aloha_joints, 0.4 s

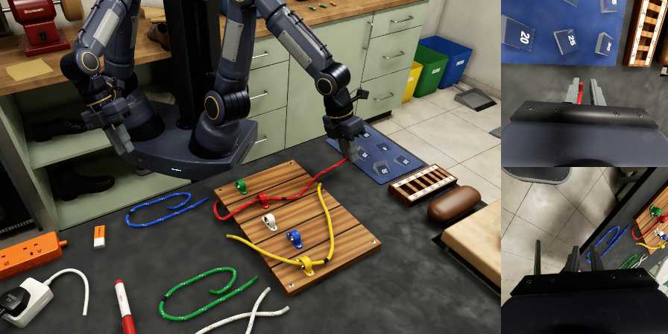R joints 86 -39 102 110 46 60 -11, 357 44 971, 12 40 -91, -16 91 38, 20. L joints 59 -11 -18 116 -15 35 -109, 111 588 911, 4 34 -94, 63 72 29, 20. Torso joints 417. Camera 979 638 1558, -72 -28 -64, -36 93 -1
[1.030, -0.188, -0.318, 2.018, -0.253, 0.618, -1.905, 0.18, 1.493, -0.685, 1.781, 1.921, 0.811, 1.053, -0.188, 0.18, 0.417]

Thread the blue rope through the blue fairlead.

[1.002, -0.336, -0.136, 2.017, -0.312, 0.849, -1.694, 0.18, 1.493, -0.685, 1.782, 1.921, 0.812, 1.053, -0.188, 0.18, 0.417]
